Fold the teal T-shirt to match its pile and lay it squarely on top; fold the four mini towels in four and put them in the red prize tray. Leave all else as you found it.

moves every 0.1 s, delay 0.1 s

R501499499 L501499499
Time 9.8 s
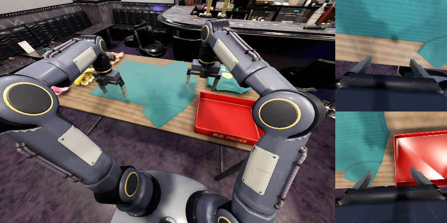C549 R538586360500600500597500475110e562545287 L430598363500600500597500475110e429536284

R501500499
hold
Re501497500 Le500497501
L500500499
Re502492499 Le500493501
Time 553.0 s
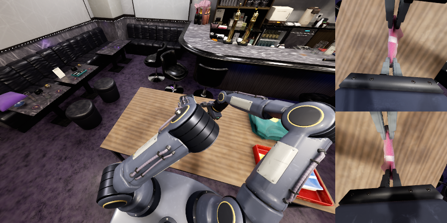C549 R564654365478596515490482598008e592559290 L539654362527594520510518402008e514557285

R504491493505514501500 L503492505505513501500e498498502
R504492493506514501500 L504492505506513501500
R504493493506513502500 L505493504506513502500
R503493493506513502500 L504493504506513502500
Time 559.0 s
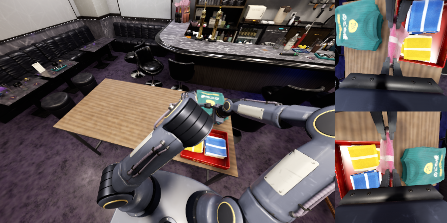C549 R567650360483592535523469592008e590549278 L543650366531592523477531408008e510554287

hold
hold
hold
hold
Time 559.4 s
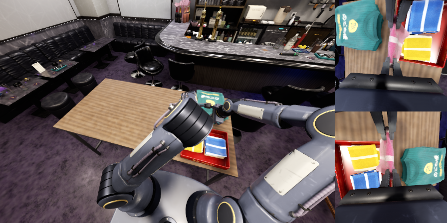C549 R567650360483592535523469592008e590549278 L543650366531592523477531408008e510554287

hold
hold
hold
hold
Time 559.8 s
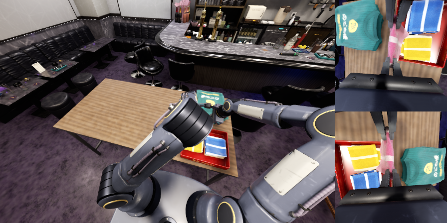C549 R567650360483592535523469592008e590549278 L543650366531592523477531408008e510554287

hold
hold
hold
hold
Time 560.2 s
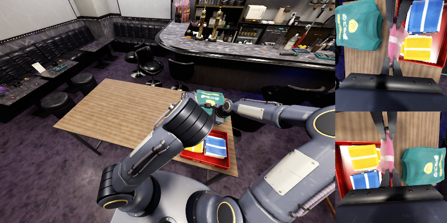C549 R567650360483592535523469592008e590549278 L543650366531592523477531408008e510554287

hold
hold
hold
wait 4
R499502499502500499500 L498502500502500500500
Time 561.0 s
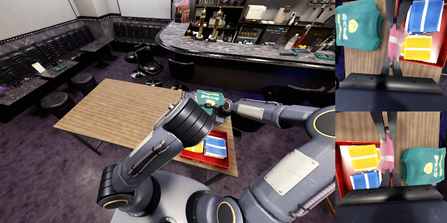C549 R567650360483592535523469592008e590549278 L543650366531592523477531408008e510554287

R498505500504500499500 L498505500504500499500
R499509500507501498500 L499509500507500498500
R499511500508501498500 L499511500509500498500
R499513500509501498500 L499512500509501498500
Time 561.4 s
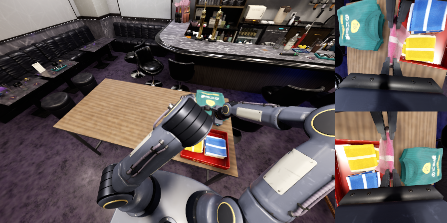C549 R567653360485590541522463590008e590549278 L543653366532590529478537410008e510554287

R498513500509500498500 L498512500509501497500
R498513499509500497500 L498513499510500497500
R498512498509500497500 L497513498510499498500e483494518
R498509497508500498500 L498510498508500498500e478495523
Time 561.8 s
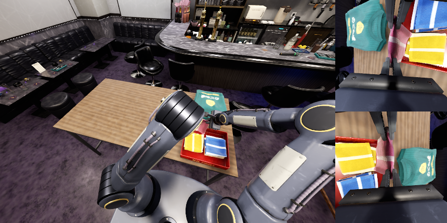C549 R566658360488585551521452585008e586548281 L543658366535585540479549415008e506552291

R499507497507500499500 L496511496505500500500e469496534
R499507498506500498500 L495512495503500501500e455499548
R499508498505500498500 L497507497505500500500e448505554
R498510495505500498500 L499505499507500497500
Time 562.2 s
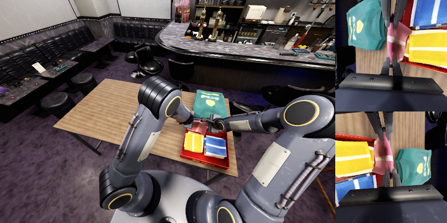C549 R566662360489580558520444580008e579548284 L542663365535582546479554419008e493550304

R498511492505500499500 L499507494507500497500
R498511488505500499500 L499509490506500498500
R498509487505500499500 L498508487504501499500
R497506485504500499500 L497506485503501499500
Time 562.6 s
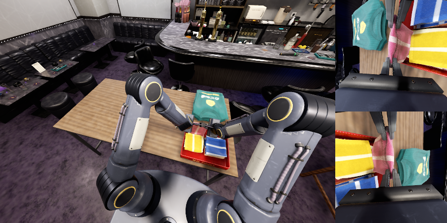C549 R566667356490577563519439577008e574549289 L542667362537577552481561423008e480555318

R496504484503500499500 L496505484503500499500
R496504484502500499500 L495505484
R496506484 L496506484502500499500
R496508485 L496508485
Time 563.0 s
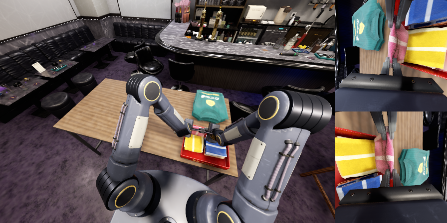C549 R564669350491575566518436575008e570549291 L541669356538575554481564425008e480557321

R496508487 L496508487501500500500
R497507490 L497507490
R498504493 L498504493
L499502496
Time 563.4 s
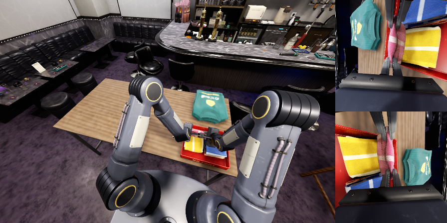C549 R563672346491575566518436575008e568551293 L540672351538574555481564426008e481559323

hold
hold
hold
R500499499
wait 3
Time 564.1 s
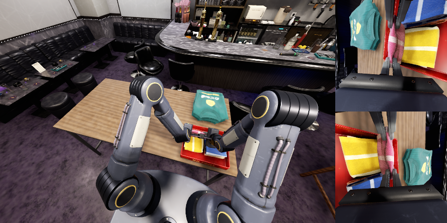C549 R563672345491575566518436575008e568551294 L539673351538574555481564426008e481559323

R499502497 L498501497
R498505494 L497504494499500500500
R497508490499501500500 L496508490e500507506
R497510488498501500500 L496510488498500500500e501508506
R496511486498500500500 L496512486498499501500e503509507
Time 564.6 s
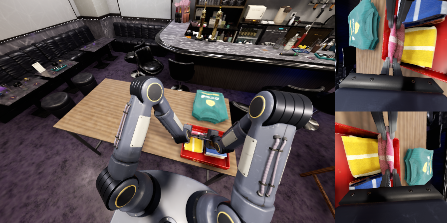C549 R562675343491575565519437575008e566553296 L539675348538575554482563425008e481561325

R497511486498500500500 L496511487497499501500e504508505
R497512486497500501500 L496512486496500501500
R496513486495500501500 L496512486495500501500
R496513486494500501500 L496513486495500501500
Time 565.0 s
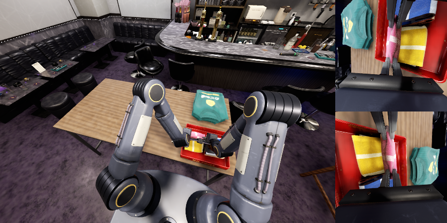C549 R561679338491578562519440578008e566556299 L537679344537578550481560422008e482564326

R496512486494500501500 L496513486494500501500
R496512486494500502500 L496513486494500502500
R497513486494500502500 L496512486493500502500
R497513485493500502500 L496513486493500502500
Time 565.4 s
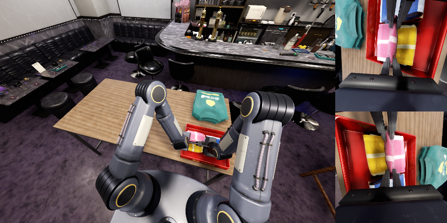C549 R560685333489582556520447582008e567558301 L536685339536582544480553417008e484566328

R496513486493500501500 L496513486493500502500
R497510489494500501500 L497511488494500501500
R498508492495500501500 L498507491495500501500
R499504495 L498503495
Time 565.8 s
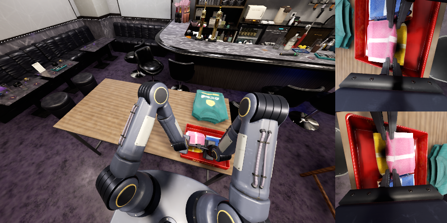C549 R558690328487586549521454586008e568561303 L535690333534587537479545413008e485569329

R499501497
R499499498499500500500
hold
hold
